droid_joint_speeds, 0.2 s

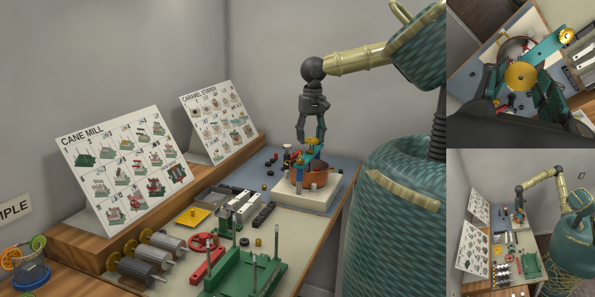R joints 151 46 44 119 -53 -78 79, 590 -218 216, -1 0 -100, 46 89 0, 55. Torso joints 514. Base. Camera -284 712 632, 79 -51 -34, -55 -83 -3

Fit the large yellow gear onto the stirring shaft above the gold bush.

[-0.01, 0.00, -0.01, 0.01, -0.01, 0.02, 0.01, 0.58, 0.000, 0.000, 0.000, 0.00]
